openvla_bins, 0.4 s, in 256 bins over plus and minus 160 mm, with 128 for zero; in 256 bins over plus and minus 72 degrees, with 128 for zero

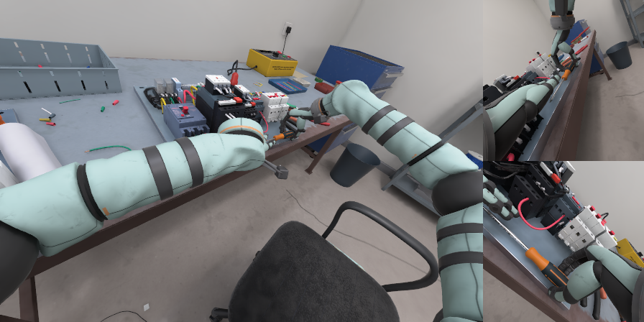R 155 -91 593, -24 71 66, -57 -65 50, 31, tips 13 18 104, 18 62 105, 4 61 105. L 40 1 483, 2 57 82, -27 80 -54, 25, tips 47 -87 63, 22 -121 81, 3 -129 86. Base. Head -28 15. Camera 314, 24 -72 -66

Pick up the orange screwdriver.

128 128 128 128 128 128 63 128 130 128 128 126 128 128 124 128 128 128 128 128 128 128 79 128 128 128 128 128 128 128 128 128 128 128 128 128 128
